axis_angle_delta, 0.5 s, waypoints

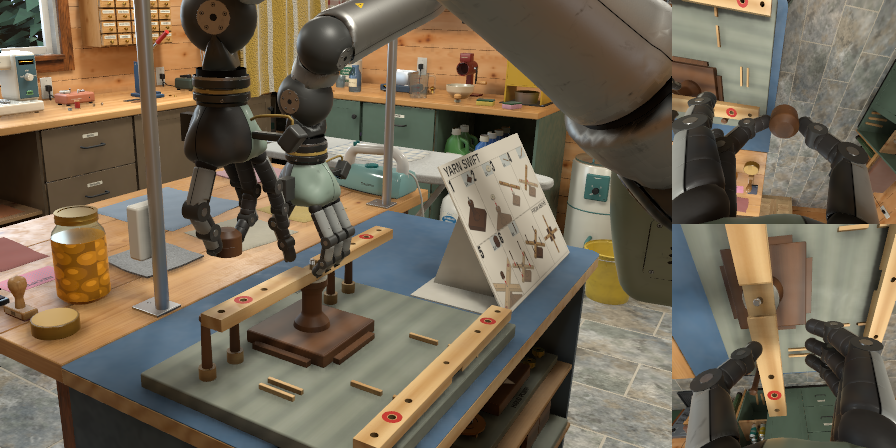R 542 -46 186, -1 -3 -100, -99 17 1, 48, tips 0 -34 145, 23 32 146, 0 32 147, -23 32 147. L 527 195 298, 0 -1 -100, 9 100 -1, 27, tips 0 24 145, 23 -79 145, 0 -21 146, -23 -79 145. Base. Camera 126 819 548, 38 -87 -31, -92 -40 2

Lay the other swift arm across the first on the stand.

right position: -17.0 3.3 0.0; rotation: 0.81 -0.58 0.02 1.3; gripper: 4.8; thumb: 0.0 0.0 0.0; index: 0.0 0.0 0.0; middle: 0.0 0.0 0.0; ring: 0.0 0.0 0.0
left position: 0.0 0.0 0.0; gripper: 1.3; thumb: 0.0 -1.5 -0.6; index: 0.0 0.0 0.0; middle: 0.0 2.3 -0.9; ring: 0.0 0.0 0.0
base: 0.0 0.0 0.0
